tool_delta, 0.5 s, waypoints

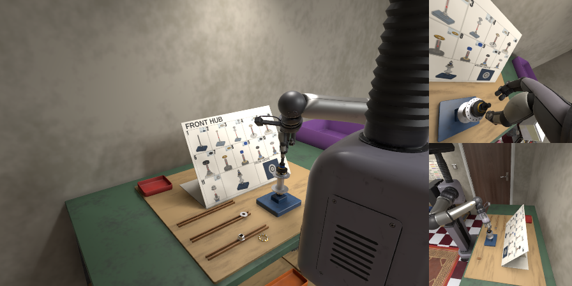R 215 342 782, 0 100 0, 29 0 96, 33, tips 12 16 105, 20 62 106, 5 62 105, -8 34 55. Base. Camera 549, 0 37 93, 100 1 0

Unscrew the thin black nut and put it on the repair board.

R499499534500500601492t500505500i500497500m500497500r500500501 B500500500
